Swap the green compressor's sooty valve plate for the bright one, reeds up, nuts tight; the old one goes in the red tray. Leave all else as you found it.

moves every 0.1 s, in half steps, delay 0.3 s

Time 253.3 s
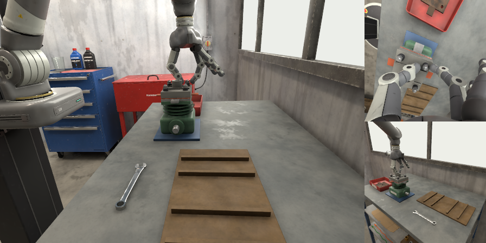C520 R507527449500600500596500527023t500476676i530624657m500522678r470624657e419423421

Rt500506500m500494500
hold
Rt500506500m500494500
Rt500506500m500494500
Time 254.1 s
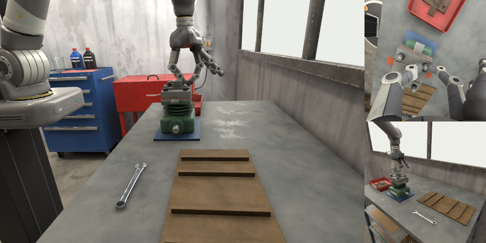C520 R507527449500600500596500528011t500482677i530624657m500516679r470624657e419423421

R498500500500522500500i500492506r500492506
R498498500500550500500i500492506r500492506
R500498500500562500500i500492505r500492506
R500498500500566500500i500492505r500492505
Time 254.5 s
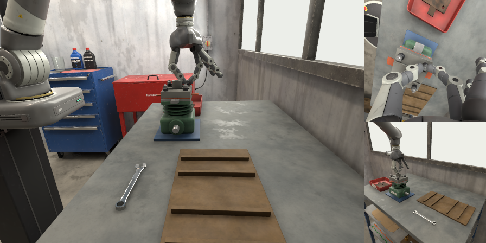C520 R507528449500600500596500528007t500483675i530619661m500514677r470619662e419423421

R498498500500566500500i500492505r500492505e499498506
R498500500500564500500i500494504r500492505
R498500500500542500500i500494504r500492505
R498498500500516500500i500494504
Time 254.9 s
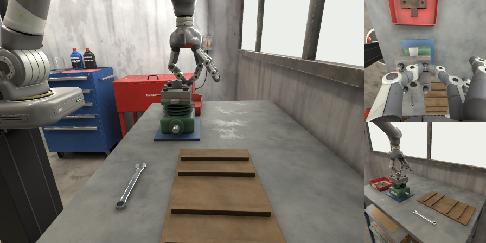C520 R507528449500600500598500478007t500484675i530608668m500514677r470608670e418423423

Ri500493504
Ri500493504r500499500
Rt500520491i500496502m500470484
Rt500508497i500501500m500487495
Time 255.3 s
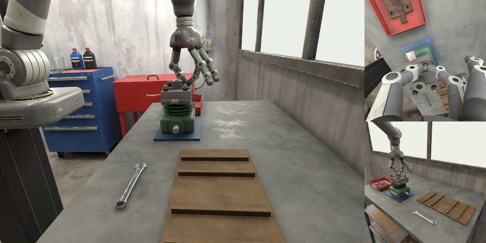C520 R507528449501600500589499454007t500484675i530601673m500514677r470600675e418422424

R498500500500498500500t500499500i500504498m500500501r500501500
Rt500498500m500501500
Rt500497500m500502500
Rt500496500m500503499
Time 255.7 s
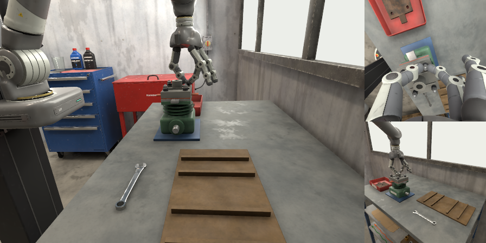C520 R507528449501600500589499455008t500483675i530598675m500515678r470599675e418422424

Rt500495500i500510494m500505499r500510494
Ri500516490m500505499r500514491
Rt500497500i500518488m500503500r500513491
R500490500i500514490r500512491
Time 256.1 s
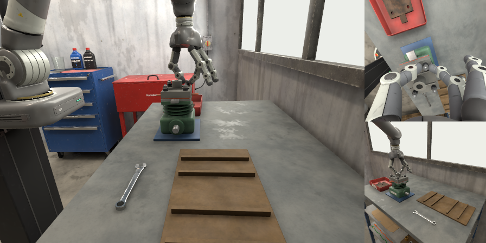C520 R507528449501600500589499455016t500480676i530600674m500518678r470600675e418422424

R500472500i500509493m500500501r500512491
R488462500500492502500i500505496
R465464502500478502500r500505495
R440476505500464500500i500501499
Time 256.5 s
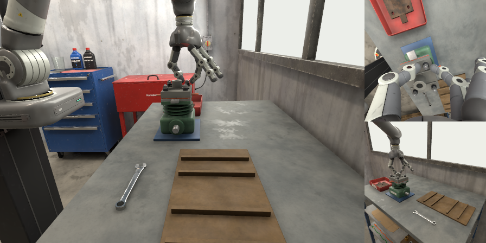C520 R507527449500600500589500455023t500476676i530619662m500522677r470615665e418422424

R419494508500454500500
R430512506500460502500i500501499
R465526502500478502500r500501500
R494534499r500501500
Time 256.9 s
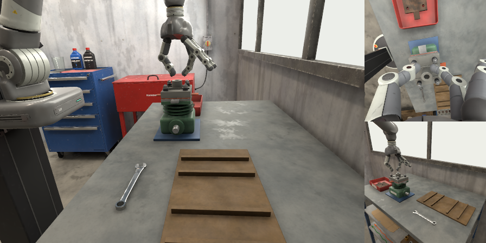C520 R497520450501600500597499474023t500476676i530623658m500522678r470623657e409418425

R500532500
R498522502
hold
hold
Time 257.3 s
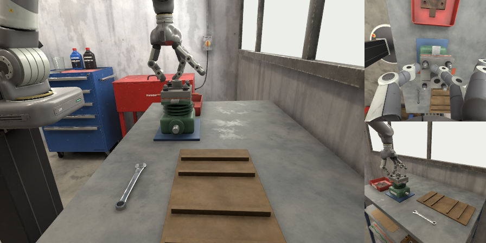C520 R490525450500600500599500489023t500476676i530623658m500522678r470625656e403416426

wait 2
Rt500504500m500495500
hold
Rt500504500m500494500
Rt500504500m500494500
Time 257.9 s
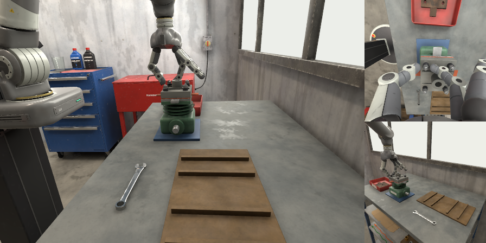C520 R490527450500600500599500489023t500476676i530623658m500522678r470625657e404416426

Rt500504500m500499499
Rt500504500m500500499
Rt500504500
Rt500503499i500501499m500493498
